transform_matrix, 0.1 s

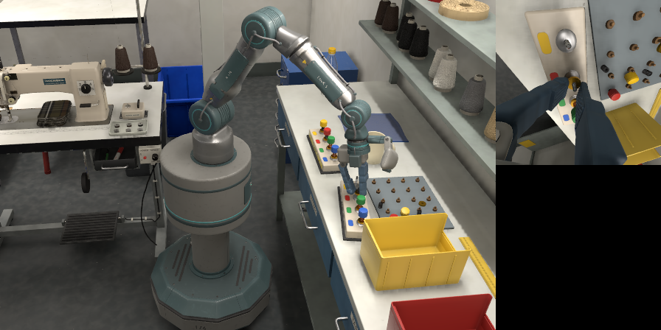R 547 -287 71, 16 -22 -96, 92 -32 22, 18. Camera 357 -1580 1025, -10 82 -56, 99 12 0
matrix: 0.362 0.919 0.157 0.547 0.920 -0.325 -0.218 -0.287 -0.150 0.223 -0.963 0.071; gripper: 0.018

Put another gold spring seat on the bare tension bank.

matrix: 0.361 0.919 0.155 0.547 0.920 -0.325 -0.217 -0.287 -0.149 0.222 -0.964 0.060; gripper: 0.028
